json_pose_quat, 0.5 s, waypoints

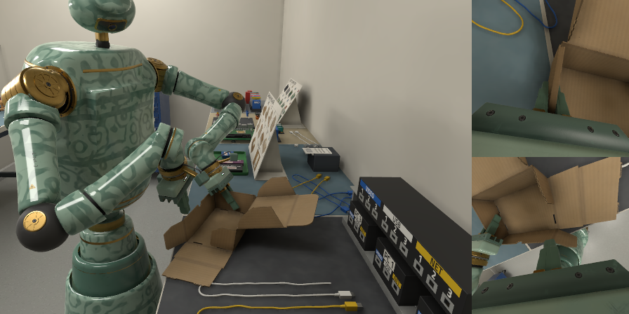R 372 -124 917, 1 32 -95, 1 -95 -32, 0. L 436 101 830, 61 -1 -79, 1 -100 2, 9. Base. Camera 748 -819 1340, -30 89 -34, 94 33 2
{"right": {"position": [0.372, -0.124, 0.917], "rotation": [0.161, -0.987, -0.002, -0.008], "gripper": 0.000}, "left": {"position": [0.436, 0.101, 0.830], "rotation": [0.006, 0.946, 0.008, 0.323], "gripper": 0.009}, "base": [0.000, 0.000, 0.000]}

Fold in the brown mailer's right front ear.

{"right": {"position": [0.308, -0.131, 0.860], "rotation": [0.161, -0.987, -0.002, -0.002]}, "left": {"position": [0.437, 0.103, 0.816], "rotation": [0.006, 0.945, 0.009, 0.326], "gripper": 0.007}}
